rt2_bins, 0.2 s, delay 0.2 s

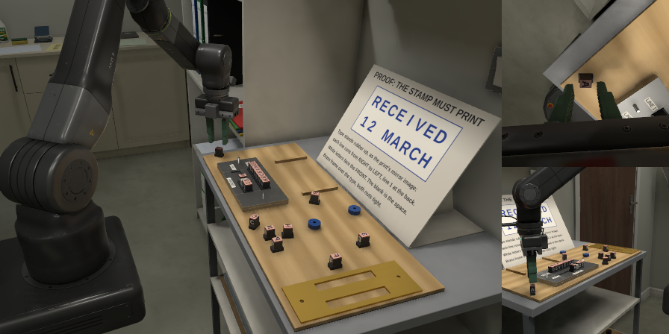R 480 329 63, 0 0 -100, 73 -68 0, 30. Base. Camera 108 -727 554, 36 81 -46, 91 -41 0

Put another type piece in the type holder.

0 131 130 122 128 128 108 185 128 128 128
